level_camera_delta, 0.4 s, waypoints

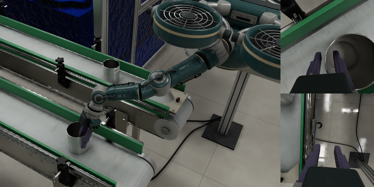R 155 777 1404, -13 99 7, 47 0 88, 29. L -161 936 796, -30 93 -21, -58 0 81, 24. Camera 1006, 5 64 77, 100 -8 0

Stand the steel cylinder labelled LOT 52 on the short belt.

R500500500 L500457501500500500506
